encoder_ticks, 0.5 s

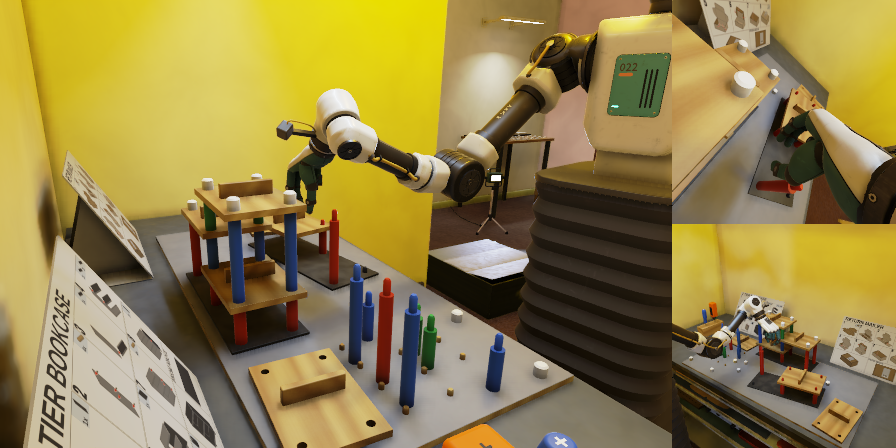R joints 39 14 75 -28 -109 75, 511 -443 204, 0 0 -100, -7 -100 0, 30, tips 15 24 124, 24 69 126, 6 69 125, -10 40 66, -21 39 60. Torso joints 447. Base. Camera 1035 331 450, -59 -75 -30, -78 62 1
2487,2208,2904,1732,806,2902,30,15,24,124,24,69,126,6,69,125,-10,40,66,-21,39,60,447,0,0,2048

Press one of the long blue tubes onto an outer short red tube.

2571,2032,2775,1584,803,2994,30,15,24,124,24,69,126,6,69,125,-10,40,66,-21,39,59,447,0,0,2048
